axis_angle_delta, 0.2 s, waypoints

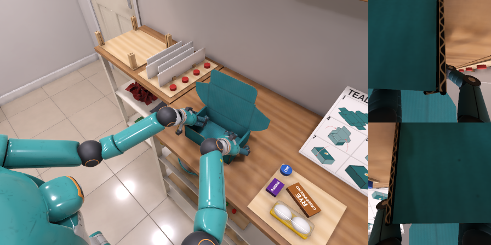R 740 -172 912, 78 0 -63, 2 100 2, 46, tips 0 -33 146, 12 31 146, -12 31 147. L 728 37 916, 77 3 -64, -4 100 0, 36, tips 0 27 145, 12 -25 147, -12 -26 147. Base. Camera 247 -405 1646, 43 49 -76, 72 -69 -4

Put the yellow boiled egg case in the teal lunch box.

right position: 0.3 -0.1 2.9; rotation: -0.01 -0.15 0.99 1.7; gripper: 4.6; thumb: 0.0 0.0 0.0; index: 0.0 0.0 0.0; middle: 0.0 0.0 0.0
left position: 0.2 0.1 3.0; rotation: -0.02 0.05 1.00 3.2; gripper: 3.6; thumb: 0.0 0.1 0.0; index: 0.0 0.0 0.0; middle: 0.0 0.0 0.0
base: 0.0 0.0 0.0
